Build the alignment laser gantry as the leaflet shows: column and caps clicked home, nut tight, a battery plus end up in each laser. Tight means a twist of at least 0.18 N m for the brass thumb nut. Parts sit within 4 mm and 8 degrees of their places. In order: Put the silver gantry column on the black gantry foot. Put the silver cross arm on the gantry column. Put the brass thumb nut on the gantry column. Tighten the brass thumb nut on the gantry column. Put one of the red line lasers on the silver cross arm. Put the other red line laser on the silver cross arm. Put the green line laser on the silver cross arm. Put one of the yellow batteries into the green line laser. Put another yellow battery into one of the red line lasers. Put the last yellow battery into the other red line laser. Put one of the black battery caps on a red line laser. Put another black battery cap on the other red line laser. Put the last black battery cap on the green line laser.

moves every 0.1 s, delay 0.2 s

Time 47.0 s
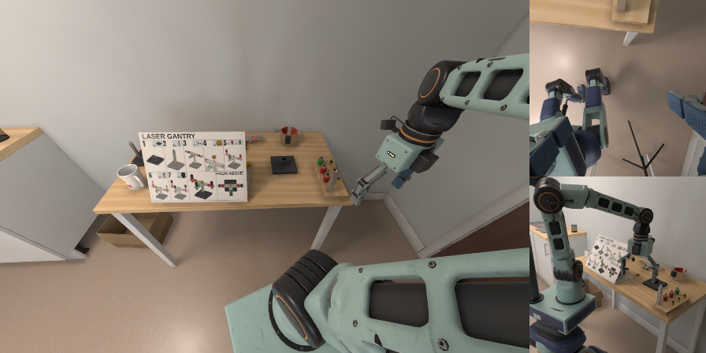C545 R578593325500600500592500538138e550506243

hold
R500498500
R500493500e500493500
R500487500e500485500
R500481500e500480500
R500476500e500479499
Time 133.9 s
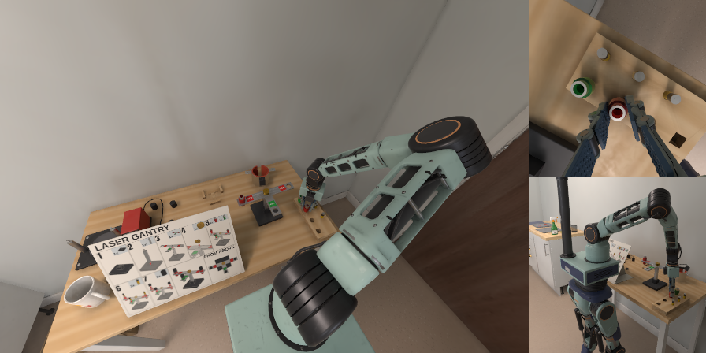C545 R554678375505599511592500461027e586547314

R500464501
R498455502
R494448503
R489447505
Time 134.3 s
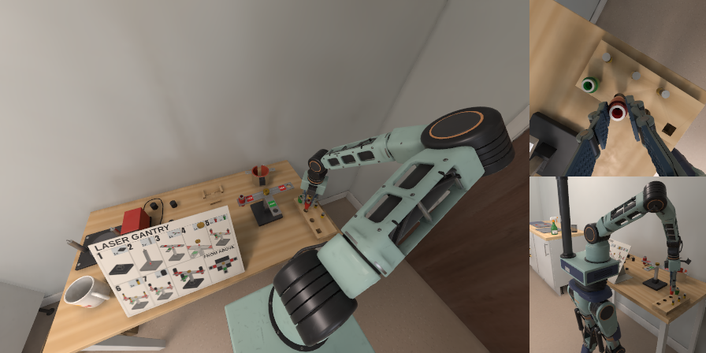C545 R554664375505599511592500461027e584538307

R483452509
R475461514
R467470518
R462482520
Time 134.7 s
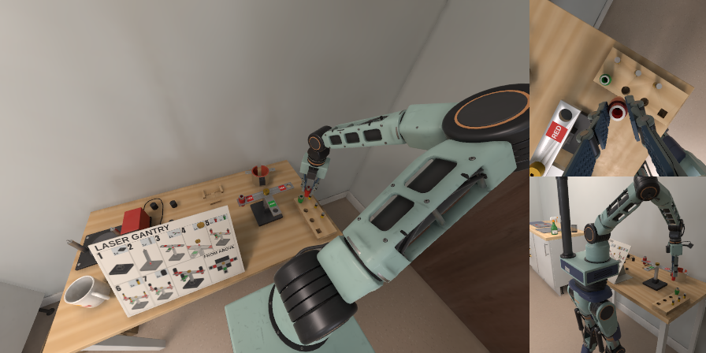C545 R548642378505599511592500461027e578529303

R462492520
R471503514
R485511507
R494508503
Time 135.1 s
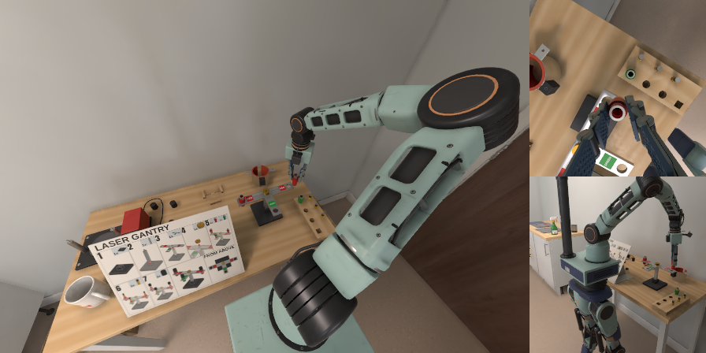C545 R532635386505599511592499461027e571529313

R499503501
hold
hold
hold
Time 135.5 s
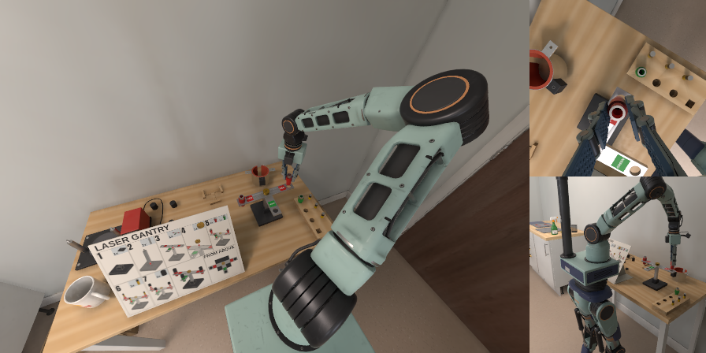C545 R529638387505599511592500461027e570530315

R501502499
R501504498
R501504498
R501504499
R501504500
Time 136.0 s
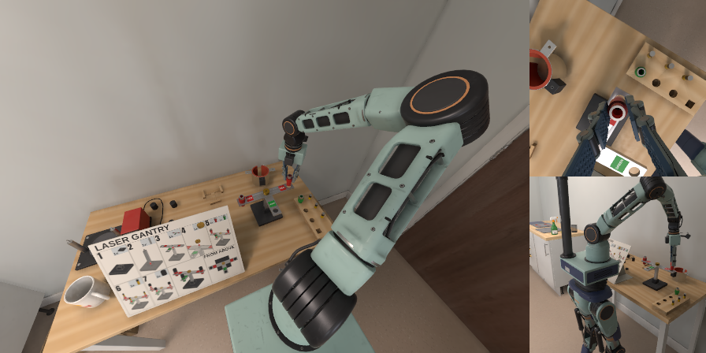C545 R530639387505599511592500461027e571530315

R501504500
R500504500
R500504500
R500505500
